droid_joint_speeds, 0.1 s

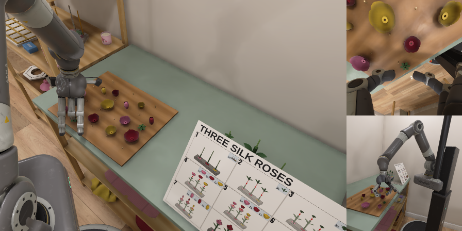R joints -64 32 3 113 1 44 151, 218 468 71, -15 4 -99, -27 -96 0, 40, tips 0 -33 158, 30 125 157, 0 30 160, -30 125 157. Torso joints 766. Camera 268 -271 764, 31 60 -74, 91 -42 3

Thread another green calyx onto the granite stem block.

[-0.14, 0.08, -0.03, 0.08, 0.19, -0.27, 0.34, 0.74, 0.000, 0.000, 0.000, 0.000, 0.000, 0.000, 0.000, 0.000, 0.000, 0.000, 0.000, 0.000, 0.000]
